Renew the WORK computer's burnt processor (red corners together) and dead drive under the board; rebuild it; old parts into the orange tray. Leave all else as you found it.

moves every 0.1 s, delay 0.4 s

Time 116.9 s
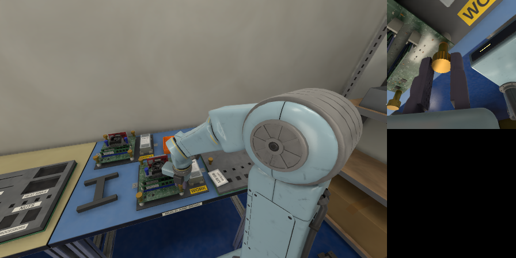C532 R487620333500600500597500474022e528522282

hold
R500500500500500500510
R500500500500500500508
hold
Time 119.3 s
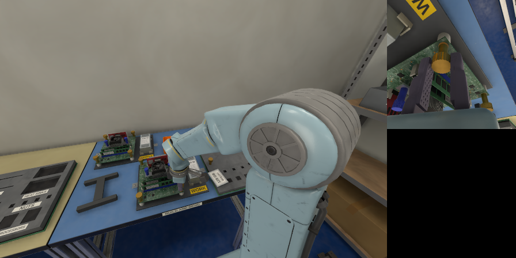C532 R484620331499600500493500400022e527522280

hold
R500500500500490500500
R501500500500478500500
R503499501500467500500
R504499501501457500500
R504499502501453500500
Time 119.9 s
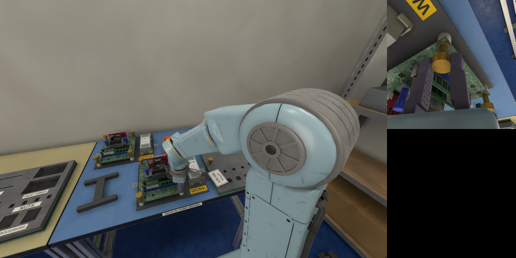C532 R484620331499600500492500400022e527522280

R503500502500453500500
R503500503499453500500
R502499504500453500500
R501499504500452500500
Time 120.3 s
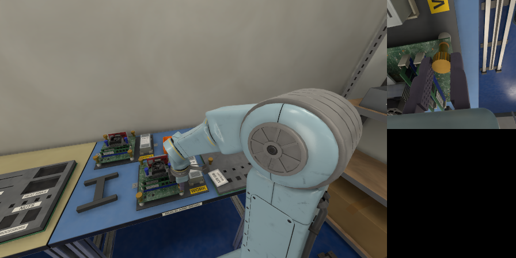C532 R485620331500600500540500408022e527522280

R501499504500454500500
R501500503499463500500
R500500502500473500500
R500500501500486500500
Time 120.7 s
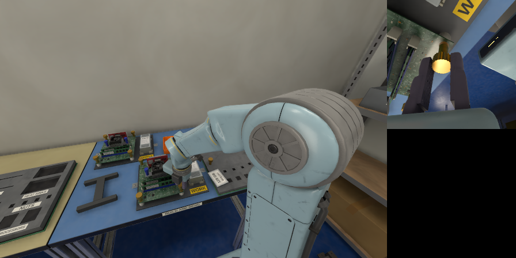C532 R487620333500600500590500457022e528522280

hold
hold
R500495500
R500489500
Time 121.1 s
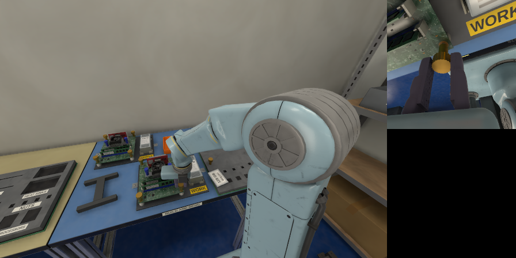C532 R487620334500600500599500512022e528522282

R500483501500501501500
R502480504500506500500
R507483513500521500500
R510488523500536500500
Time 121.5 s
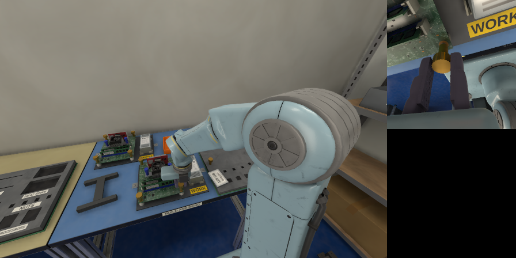C532 R487619334500600500599500516022e528522281

R512493528500543500500
R513497528500546500500
R513499528500546500500e507504522
R513500528500546500500
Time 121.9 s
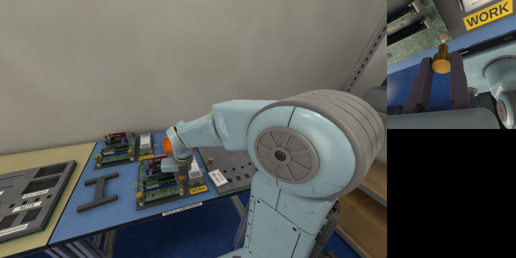C532 R488611337500600500600500501022e528521278

R513501528500545500500
R512502527500545500500
R513503528500545499500
R513503528500546499500
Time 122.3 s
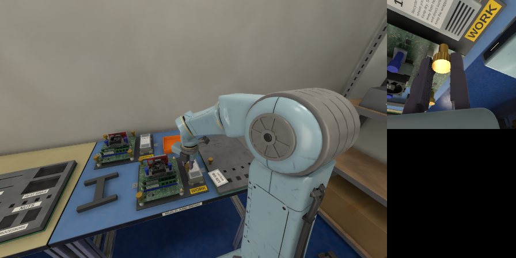C532 R493609349499600500578500438022e531523286

R512504528501546500500
R513504527501545500500
R513505528500545500500
R513507528500545500500
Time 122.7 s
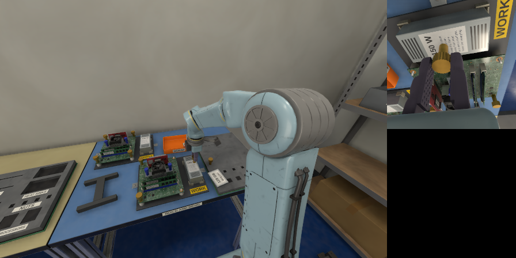C532 R499610361499600500521500402022e532525295

R513509528500546500500
R512510526500544500500
R509512521500534500500
R506512513500522500500
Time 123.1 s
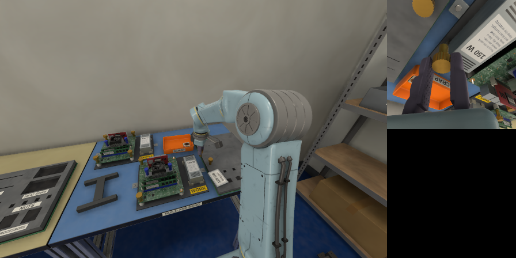C532 R505612374499600500453500412022e532528304

R503508506500510500500
hold
hold
R500505499500500500500
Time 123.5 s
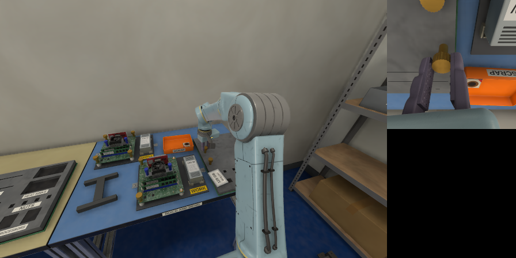C532 R510616385499600500410499456022e530533313

R500510499
R499511500
R499509500
hold
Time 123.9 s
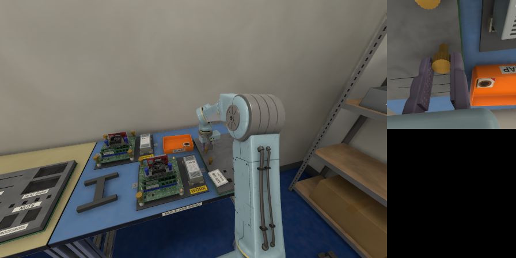C532 R511618386499600500407499465022e530534315

hold
R500501500
hold
R500501500500500500510
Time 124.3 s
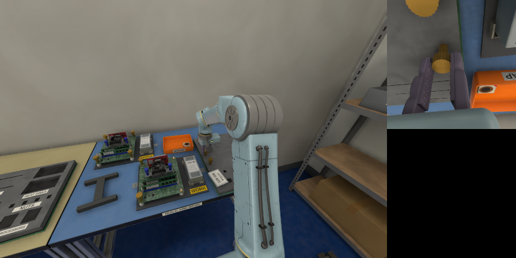C532 R510623386499600500406499465022e530535316

hold
hold
hold
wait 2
R499499500
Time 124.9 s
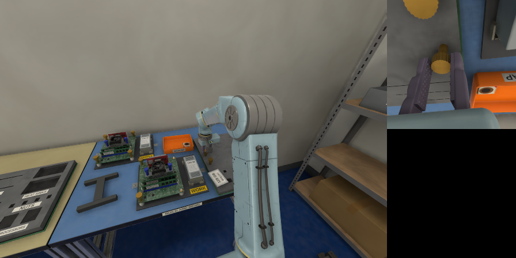C532 R510623386499600501406500465029e530535316

R498496499
R498489499
R498481499500502500500
R492474498500510500500
R483470497500520500500
R472474495500532500500
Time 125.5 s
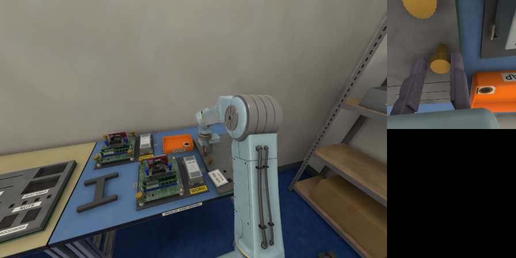C532 R510622386499600501406499465032e529534316

R465482493499541500500
R462488493499544500500
R463492493500544500500
R463494493500544500500
